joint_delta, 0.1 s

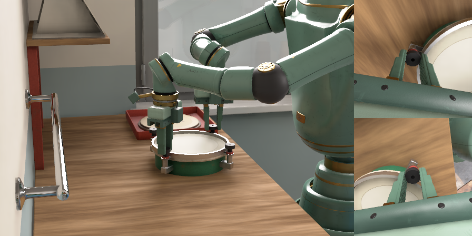R joints 76 30 -85 117 -150 114 144, 398 -85 81, 0 0 -100, -99 11 0, 25. L joints 79 16 -74 71 103 -111 -130, 578 90 83, 0 -1 -100, -61 -79 0, 26. Torso joints 256. Base. Camera 859 1525 583, -20 -94 -28, -98 21 0

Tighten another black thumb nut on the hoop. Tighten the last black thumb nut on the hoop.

R499500501500499501505490 L499501500501500500499490 B500500500
